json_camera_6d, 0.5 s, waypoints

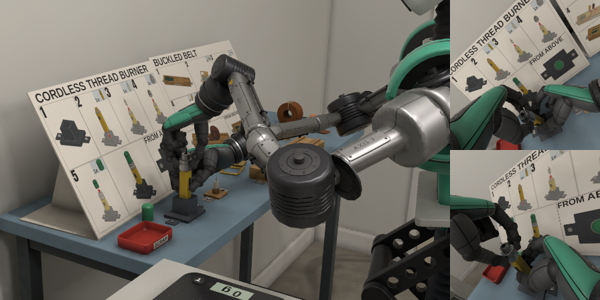R -80 72 1291, -31 66 -68, -94 -12 31, 14, tips 15 32 124, 23 62 125, 5 61 125, -10 43 56, -22 42 51. L -78 22 1269, -3 95 32, 89 17 -41, 18, tips 16 -31 124, 24 -64 125, 6 -63 125, -10 -42 56, -22 -42 51. Camera 530, 3 -95 -31
{"right": {"position": [-0.080, 0.072, 1.291], "rotation": [-0.123, -0.738, -0.663, -0.943, -0.122, 0.310], "gripper": 0.014, "thumb": [0.015, 0.032, 0.124], "index": [0.023, 0.062, 0.125], "middle": [0.005, 0.061, 0.125], "ring": [-0.010, 0.043, 0.056], "little": [-0.022, 0.042, 0.051]}, "left": {"position": [-0.078, 0.022, 1.269], "rotation": [0.447, -0.270, 0.853, 0.894, 0.170, -0.414], "gripper": 0.018, "thumb": [0.016, -0.031, 0.124], "index": [0.024, -0.064, 0.125], "middle": [0.006, -0.063, 0.125], "ring": [-0.010, -0.042, 0.056], "little": [-0.022, -0.042, 0.051]}}

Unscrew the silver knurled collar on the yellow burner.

{"right": {"position": [-0.079, 0.075, 1.292], "rotation": [-0.127, -0.730, -0.672, -0.944, -0.120, 0.308], "gripper": 0.000, "thumb": [0.014, 0.058, 0.114], "index": [0.021, 0.048, 0.120], "middle": [0.005, 0.048, 0.119], "ring": [-0.010, 0.044, 0.055], "little": [-0.022, 0.042, 0.051]}, "left": {"position": [-0.078, 0.022, 1.272], "rotation": [-0.538, -0.280, 0.795, 0.842, -0.143, 0.520], "gripper": 0.003, "thumb": [0.020, -0.061, 0.111], "index": [0.021, -0.049, 0.120], "middle": [0.005, -0.050, 0.119], "ring": [-0.010, -0.043, 0.055], "little": [-0.022, -0.042, 0.051]}}
